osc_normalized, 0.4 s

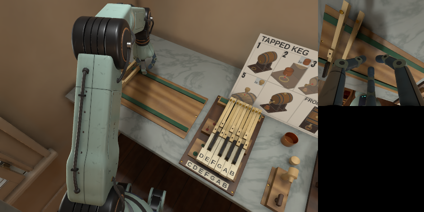R 569 22 83, -1 0 -100, -40 -92 0, 26, tips 0 -21 147, 19 10 146, -18 11 147. Base. Camera -52 -169 743, 54 12 -84, 17 -98 -2

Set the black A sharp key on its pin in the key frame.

[0.226, 0.474, -0.095, 0.000, 0.000, 0.000, 0.63, 0.000, 0.000, 0.000, 0.000, 0.000, 0.000, 0.000, 0.000, 0.000, 0.000, 0.000, 0.000]
